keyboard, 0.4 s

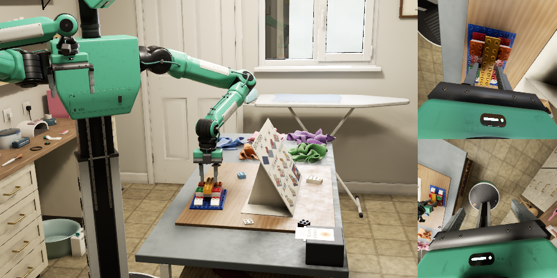R -444 257 1522, 0 100 0, -92 0 -39, 110. L -22 669 1791, 0 100 -1, 99 0 -13, 42. Base. Camera 1604, -1 27 96, 100 3 0

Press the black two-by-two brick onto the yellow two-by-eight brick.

L> r1
